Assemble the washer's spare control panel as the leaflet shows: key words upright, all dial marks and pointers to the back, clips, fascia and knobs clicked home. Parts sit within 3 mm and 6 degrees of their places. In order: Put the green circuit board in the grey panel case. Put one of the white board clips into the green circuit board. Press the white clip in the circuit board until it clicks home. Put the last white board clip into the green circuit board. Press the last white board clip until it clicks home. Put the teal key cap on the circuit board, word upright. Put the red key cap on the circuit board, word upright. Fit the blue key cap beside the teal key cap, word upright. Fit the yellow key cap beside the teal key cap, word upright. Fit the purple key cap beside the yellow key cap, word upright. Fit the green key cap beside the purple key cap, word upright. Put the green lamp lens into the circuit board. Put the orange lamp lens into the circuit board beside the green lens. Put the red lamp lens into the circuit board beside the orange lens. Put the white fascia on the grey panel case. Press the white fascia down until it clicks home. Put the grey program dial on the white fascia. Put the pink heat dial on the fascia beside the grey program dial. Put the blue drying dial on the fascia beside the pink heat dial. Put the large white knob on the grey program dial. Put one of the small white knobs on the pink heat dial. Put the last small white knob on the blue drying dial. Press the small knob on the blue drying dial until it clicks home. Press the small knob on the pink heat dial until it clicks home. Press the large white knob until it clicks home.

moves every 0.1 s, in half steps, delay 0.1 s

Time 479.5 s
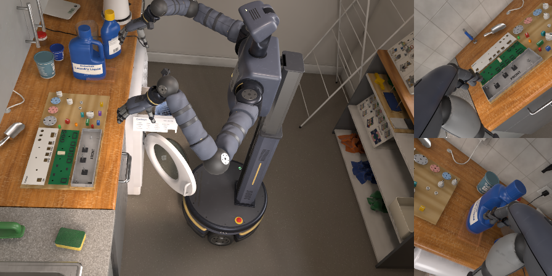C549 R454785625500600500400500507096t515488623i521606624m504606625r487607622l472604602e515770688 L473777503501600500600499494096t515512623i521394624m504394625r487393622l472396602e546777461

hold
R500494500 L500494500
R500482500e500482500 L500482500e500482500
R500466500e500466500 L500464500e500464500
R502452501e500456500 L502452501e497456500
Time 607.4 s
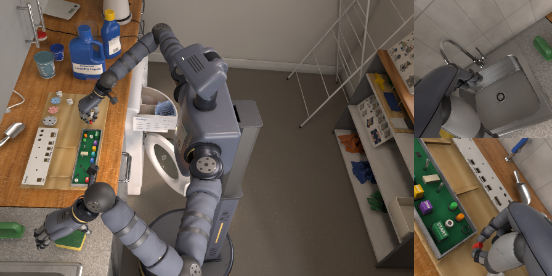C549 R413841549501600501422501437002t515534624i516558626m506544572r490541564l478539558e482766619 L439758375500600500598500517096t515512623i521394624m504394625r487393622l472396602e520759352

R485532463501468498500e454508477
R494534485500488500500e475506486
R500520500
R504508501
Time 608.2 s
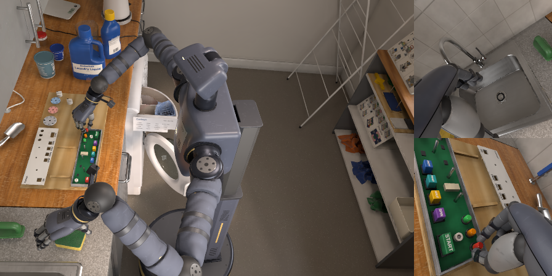C549 R411847544502600502432502427002t515534624i516558626m506544572r490541564l478539558e476768616 L439759375501600500598499517096t515512623i521394624m504394625r487393622l472396602e520759352

R500500503494498505500
R501502506490498510500
R502504504492500507500
R500506500
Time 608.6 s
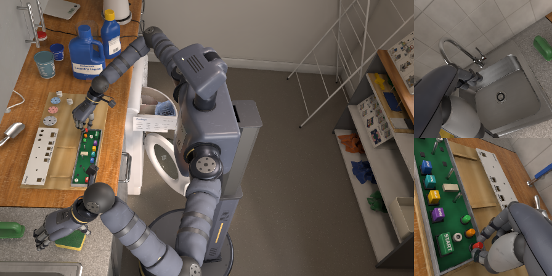C549 R411847545497600497433496426002t515534624i516558626m506544572r490541564l478539558e478768617 L439759375500600500598499517096t515512623i521394624m504394625r487393622l472396602e520759352

R498508499
R498508499
hold
hold
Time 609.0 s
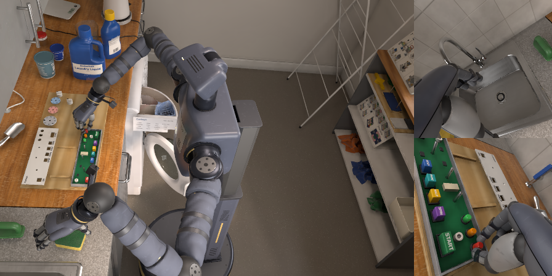C549 R410849544497600497433496426002t515534624i516558626m506544572r490541564l478539558e477768617 L439759375500600500598499517096t515512623i521394624m504394625r487393622l472396602e520759352

hold
Rt500501500i500499499
Rt500499500i500499500
Rt500498500i500501500
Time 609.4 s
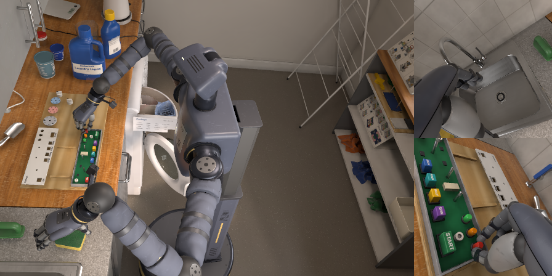C549 R410849544497600497433496426002t516534624i516558626m506544572r490541564l478539558e477768617 L439759375500600500598500517096t515512623i521394624m504394625r487393622l472396602e520759352

Rt500496500i500503500
Rt500495500i500504499
Ri499504500
Rt499495500
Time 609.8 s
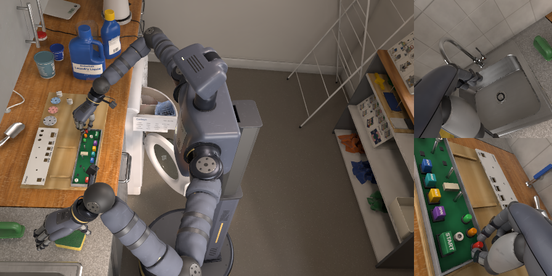C549 R410849544497600497433496426005t516532623i516562625m506544572r490541564l478539558e477768617 L439759375500600500598499517096t515512623i521394624m504394625r487393622l472396602e520759352

Rt499494501
hold
R500496503t499494501
R500490503t498494501i500502500
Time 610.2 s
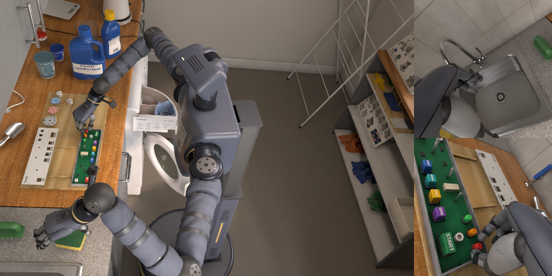C549 R411848544497600497433496426009t516529624i515563626m506544572r490541564l478539558e478768617 L439759375500600500598499517096t515512623i521394624m504394625r487393622l472396602e520759352

R502482501i500501500
R500476500t499501501i500502500m500500501r500500501l500500501
R500474500t500504500i500501500m500500502r500500502
R501478498
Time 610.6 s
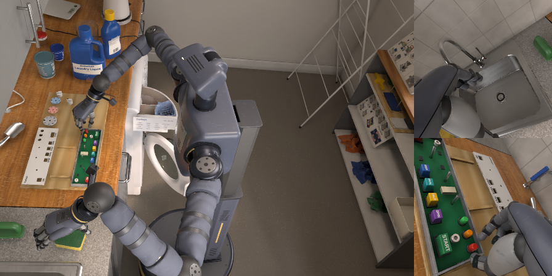C549 R411843545497600497433496426010t515528625i515564626m506544573r490541565l478539559e479767618 L439759375500600500598499517096t515512623i521394624m504394625r487393622l472396602e520759352

Rl501500501
Rm500500501
hold
R500500500
Rt500499500i500502500m500500501
Rt500490502i500512502m499501512
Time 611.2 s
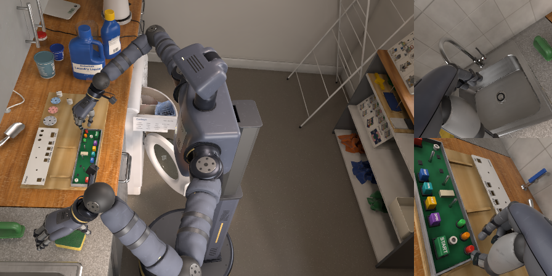C549 R411842545497600497433496426009t515530624i515564626m506544574r490541566l479539559e479766618 L439759375500600500598499517096t515512623i521394624m504394625r487393622l472396602e520759352

Rt500476503i501526502m498513534
Rt500465500i504534499m499542547
Rt500468497i506527497m500554538
Ri506517496m502549517
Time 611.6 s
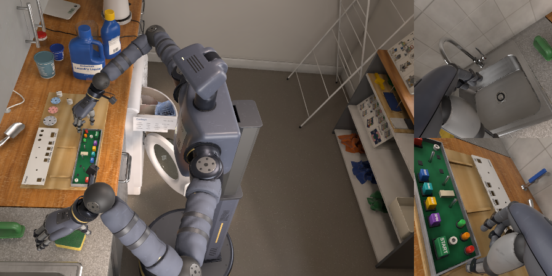C549 R411842545497600497433496426064t515502627i518594627m504567618r490541566l479539559e479766618 L439759375500600500598499517096t515512623i521394624m504394625r487393622l472396602e520759352

Ri505508498m502528502
Rm501512499
hold
hold
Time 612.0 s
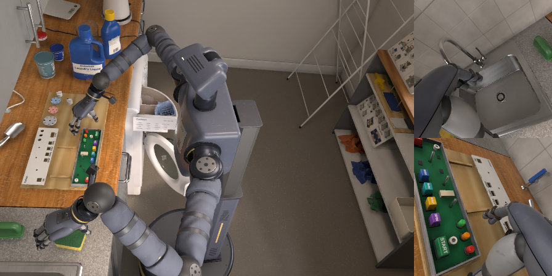C549 R411842545497600497433496426096t515488623i524606624m506606625r490541566l479539559e479766618 L439759375500600500598499517096t515512623i521394624m504394625r487393622l472396602e520759352

R486494489500506500500
R473490476500516500500
R455490460501524498500
R443496449501532498500
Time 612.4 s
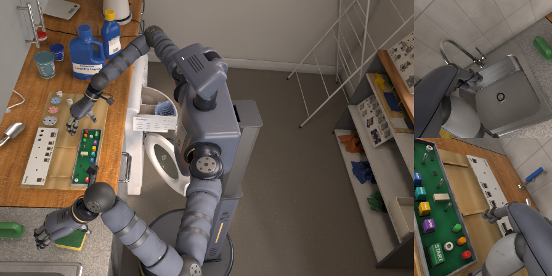C549 R407841541497600497427496432096t515488623i524606624m506606625r490541566l479539559e474768615 L439758375500600500598500517096t515512623i521394624m504394625r487393622l472396602e520759352

R434498442501536498500
R431500439501538498500t500503501i500496501m500496500e426524438
R428498437501540498500t500507502i500498501m500498500e425520430
R428498437501540498500t500503501i500498501m500497500e430522423
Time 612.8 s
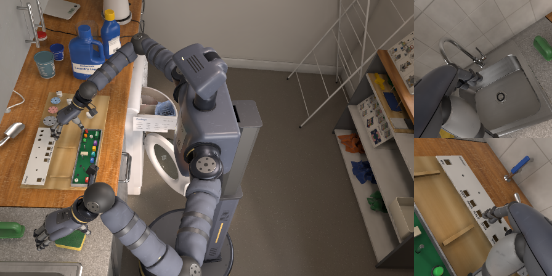C549 R392841528499600498411498454096t515489623i524603625m506604625r490541566l479539559e458773602 L439759375500600500598500517096t515512623i521394624m504394625r487393622l472396602e520759352

R432500437501538498500i500499500e437520421
R437504441503538500500
R440506446502534501500
R448508453502530501500i500504499
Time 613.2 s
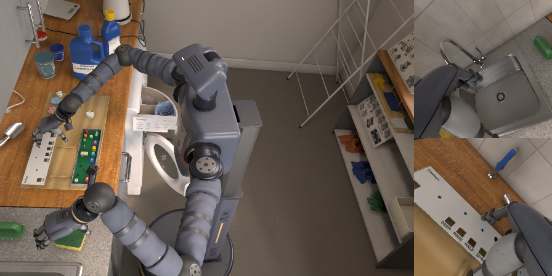C549 R378841515500600499402500481094t515492624i523599627m506603625r490541566l479539559e446777584 L439759375500600500598500517096t515512623i521394624m504394625r487393622l472396602e520759352

R463516466503522500500
R477520480502512501500i500504499
R489514491500506500500
R497504498500502500500
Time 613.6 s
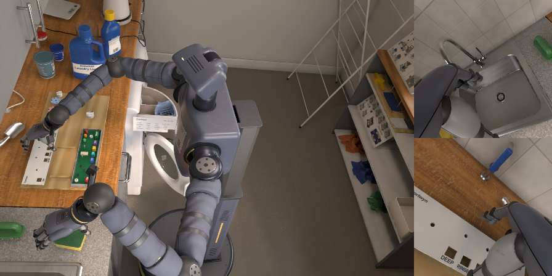C549 R370845509500600500400500495096t515492624i524603625m506603625r490541566l479539559e442780575 L439759375500600500598499517096t515512623i521394624m504394625r487393622l472396602e520759352

hold
R502500501
R502502501
R500514500
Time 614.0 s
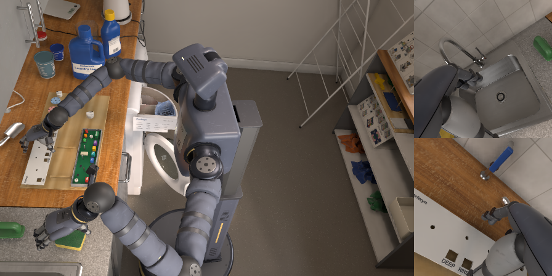C549 R370845509500600500400500495096t515492624i523603625m506603625r490541566l479539559e442780575 L439759375500600500598500517096t515512623i521394624m504394625r487393622l472396602e520759352

R499526502
R500532500
R500530500
R502524501e499506494
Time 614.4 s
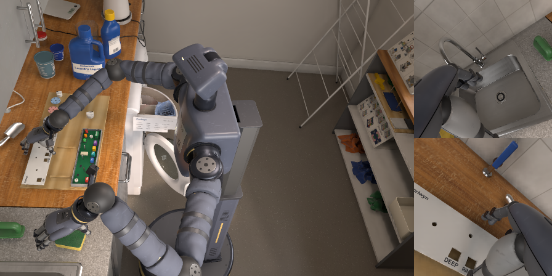C549 R370851509500600500400500495096t515492624i523603625m506603625r490541566l479539559e442783573 L439759375500600500598499517096t515512623i521394624m504394625r487393622l472396602e520759352

R500516500e500500497
hold
hold
Rt500504500i500497500m500496500
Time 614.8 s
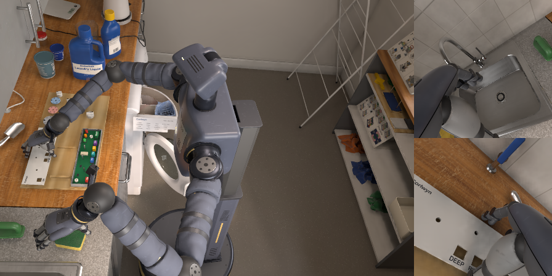C549 R370853509500600500400500495096t515492624i523603625m506603625r490541566l479539559e442783573 L439759375500600500598499517096t515512623i521394624m504394625r487393622l472396602e520759352

Rt500505500i500490500m500490500
Rt500505500m500495500
Rt500504500i500497500m500495500
Ri500501500m500499500
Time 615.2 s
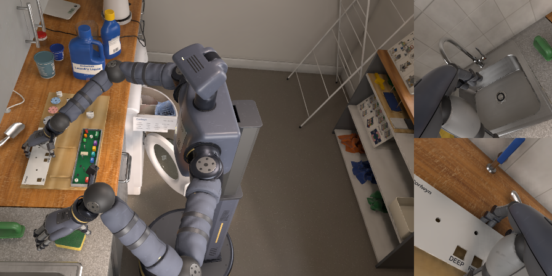C549 R370853509500600500400500495084t515496624i524595625m506596625r490541566l479539559e442784573 L439759375500600500598499517096t515512623i521394624m504394625r487393622l472396602e520759352

Rt500509502i500497501m500496500r500500499l500500499
Rt500515502i500493501m500493500r500500497l500500497
Rt500517502i500491501m500491500l501500497
Rr500500497
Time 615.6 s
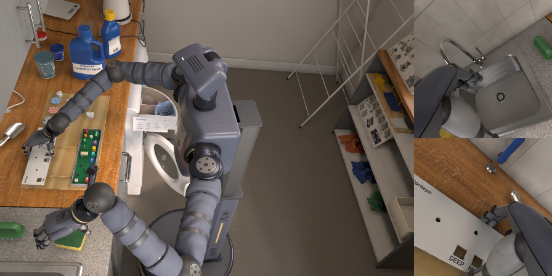C549 R370853509500600500400500495082t515498625i524595626m506595625r490541564l479539557e442783573 L439759375500600500598499517096t515512623i521394624m504394625r487393622l472396602e520759352

R500496500t501515501i499492501r500500497l501501498
R500490500l501501498
Rr500500497l500500498
Rl500500498
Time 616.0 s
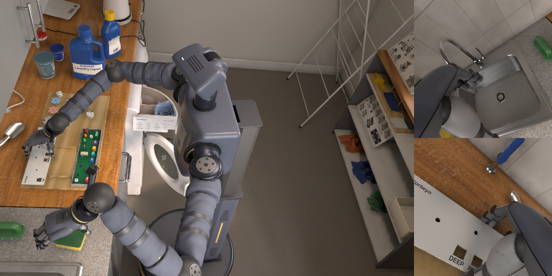C549 R370852509500600500400500495081t515498625i523595626m506595625r490541561l479540555e442783573 L439759375501600500598499517096t515512623i521394624m504394625r487393622l472396602e520759352

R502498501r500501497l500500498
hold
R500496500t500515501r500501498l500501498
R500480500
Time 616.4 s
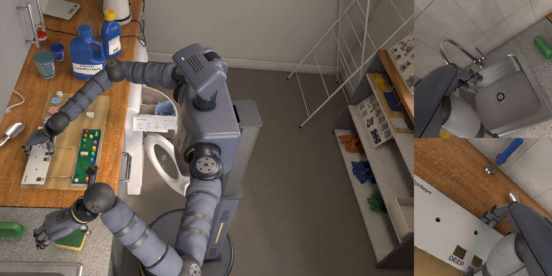C549 R370852509500600500400500495081t515498625i523595626m506595625r490541558l479540553e442783573 L439759375500600500598499517096t515512623i521394624m504394625r487393622l472396602e520759352

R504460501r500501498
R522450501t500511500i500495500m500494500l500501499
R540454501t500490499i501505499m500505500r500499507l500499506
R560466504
